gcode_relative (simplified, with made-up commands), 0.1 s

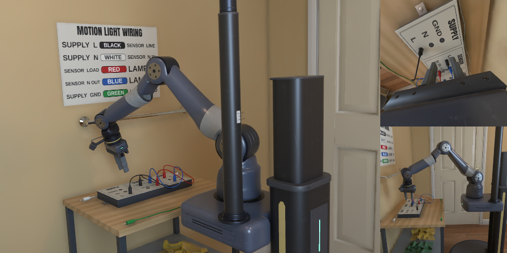R 609 100 128, 4 -30 -95, 100 -7 7, 36. Base. Camera -751 886 516, 75 -64 -15, -65 -76 -4

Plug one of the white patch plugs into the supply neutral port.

G91 G1 X1.2 Y8.5 Z-3.6 A4.1 B-0.7 C0.2 S35.6
